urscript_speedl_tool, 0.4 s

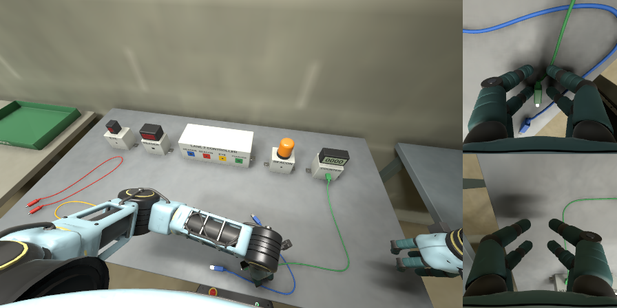R 427 497 74, 0 100 0, -98 0 20, 24, tips 19 -20 131, 19 20 131, -19 19 131, -19 -19 131. L 73 621 84, 4 100 1, 36 0 -93, 17, tips 19 17 131, 19 -17 131, -19 -17 131, -19 18 131. Base. Head 12 50. Camera 637, 0 77 64, 100 0 0

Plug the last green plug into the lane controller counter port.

speedl(in_tool([0.000, 0.000, 0.000, 0.00, 0.00, 0.00]), a=5) # right
rq_move(200) # right
set_thumb([0.000, 0.000, 0.000]) # right
set_index([0.000, 0.000, 0.000]) # right
set_middle([0.000, 0.000, 0.000]) # right
set_ring([0.000, 0.000, 0.000]) # right
speedl(in_tool([0.002, 0.000, -0.005, -0.03, 0.01, 0.00]), a=5) # left
rq_move(215) # left
set_thumb([0.000, 0.000, 0.000]) # left
set_index([0.000, 0.000, 0.000]) # left
set_middle([0.000, 0.000, 0.000]) # left
set_ring([0.000, -0.004, 0.000]) # left
set_base([0.000, 0.000, 0.000])
set_head([0.00, 0.00])
